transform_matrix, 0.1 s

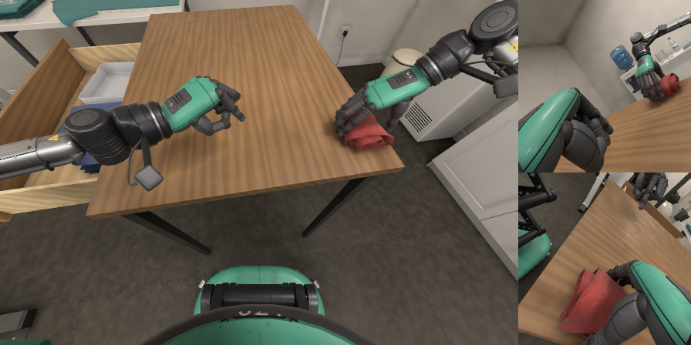R 488 -253 862, 0 0 -100, -6 100 0, 96, tips 15 -12 123, 21 106 124, 4 106 125, -13 107 121, -28 104 102. L 460 42 927, 41 -58 -70, -42 57 -71, 0, tips 21 -44 81, 17 -48 125, 6 -44 74, -10 -40 66, -22 -39 60. Base. Head 0 46. Camera 177 0 1185, 51 0 -86, 0 -100 0
right matrix: -0.998 -0.060 0.000 0.488 -0.060 0.998 0.004 -0.253 0.000 0.004 -1.000 0.862; gripper: 0.096; thumb: 0.015 -0.012 0.123; index: 0.021 0.106 0.124; middle: 0.004 0.106 0.125; ring: -0.013 0.107 0.121; little: -0.028 0.104 0.102
left matrix: -0.813 -0.415 0.409 0.460 -0.583 0.567 -0.583 0.042 0.010 -0.712 -0.702 0.927; gripper: 0.000; thumb: 0.021 -0.044 0.081; index: 0.017 -0.048 0.125; middle: 0.006 -0.044 0.074; ring: -0.010 -0.040 0.066; little: -0.022 -0.039 0.060
base: 0.000 0.000 0.000
head: 0.001 0.801

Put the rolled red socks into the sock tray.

right matrix: -0.998 -0.059 0.001 0.488 -0.059 0.998 0.004 -0.254 -0.001 0.004 -1.000 0.858
left matrix: -0.813 -0.415 0.409 0.460 -0.582 0.567 -0.583 0.042 0.010 -0.712 -0.702 0.927; index: 0.018 -0.048 0.125; middle: 0.006 -0.043 0.075; ring: -0.010 -0.040 0.067; little: -0.022 -0.038 0.060
head: 0.001 0.799
